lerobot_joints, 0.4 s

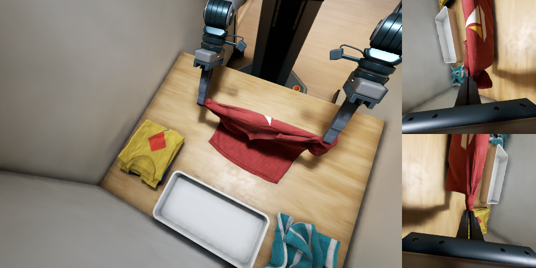R joints -15 -5 -5 130 -12 -74 -81, 484 -205 169, 67 -7 -74, 73 -12 67, 4. L joints 0 16 -19 132 4 -86 -72, 533 183 230, 66 -10 -74, -74 11 -67, 2. Torso joints 931. Camera 789 -23 812, -27 -21 -94, -31 94 -12
{"right_j1.pos": -14.7, "right_j2.pos": -5.4, "right_j3.pos": -5.4, "right_j4.pos": 130.1, "right_j5.pos": -11.8, "right_j6.pos": -73.8, "right_j7.pos": -81.5, "right_grip.pos": 3, "left_j1.pos": 0.5, "left_j2.pos": 15.9, "left_j3.pos": -18.7, "left_j4.pos": 132.0, "left_j5.pos": 4.3, "left_j6.pos": -86.0, "left_j7.pos": -72.5, "left_grip.pos": 2, "t1.pos": 930.9}

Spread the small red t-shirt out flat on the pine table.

{"right_j1.pos": -19.6, "right_j2.pos": -5.6, "right_j3.pos": -6.2, "right_j4.pos": 129.0, "right_j5.pos": -12.7, "right_j6.pos": -71.6, "right_j7.pos": -80.7, "right_grip.pos": 1, "left_j1.pos": -6.9, "left_j2.pos": 17.0, "left_j3.pos": -18.6, "left_j4.pos": 132.2, "left_j5.pos": 3.1, "left_j6.pos": -82.9, "left_j7.pos": -72.4, "left_grip.pos": 0, "t1.pos": 930.7}
